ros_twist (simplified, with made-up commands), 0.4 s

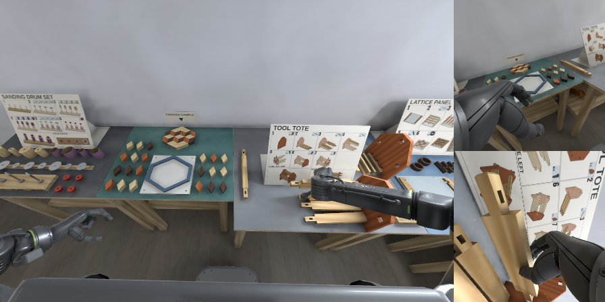R 476 -410 113, 1 -67 -74, 100 1 1, 13, tips 13 26 104, 20 51 105, 6 52 105, -8 33 50, -17 32 46. L 253 379 205, -1 -51 -86, -100 2 0, 42, tips 13 -12 105, 20 -67 105, 5 -67 105, -8 -34 55, -18 -33 50. Base. Camera 128 2 738, 63 1 -78, 2 -100 0

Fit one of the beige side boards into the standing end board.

right_twist: {linear: {x: 0.001, y: -0.025, z: 0.001}, angular: {x: 0.00, y: 0.00, z: 0.02}}
right_gripper: {position: 0.000}
right_thumb: {thumb_x: 0.000, thumb_y: 0.000, thumb_z: 0.000}
right_index: {index_x: 0.000, index_y: 0.000, index_z: 0.000}
right_middle: {middle_x: 0.000, middle_y: 0.000, middle_z: 0.000}
right_ring: {ring_x: 0.000, ring_y: 0.000, ring_z: 0.000}
right_little: {little_x: 0.000, little_y: 0.000, little_z: 0.000}
left_twist: {linear: {x: 0.000, y: 0.000, z: 0.000}, angular: {x: 0.00, y: 0.00, z: 0.00}}
left_gripper: {position: 0.042}
left_thumb: {thumb_x: 0.000, thumb_y: 0.000, thumb_z: 0.000}
left_index: {index_x: 0.000, index_y: 0.000, index_z: 0.000}
left_middle: {middle_x: 0.000, middle_y: 0.000, middle_z: 0.000}
left_ring: {ring_x: 0.000, ring_y: 0.000, ring_z: 0.000}
left_little: {little_x: 0.000, little_y: 0.000, little_z: 0.000}
cmd_vel: {linear: {x: 0.000, y: 0.000}, angular: {z: 0.000}}
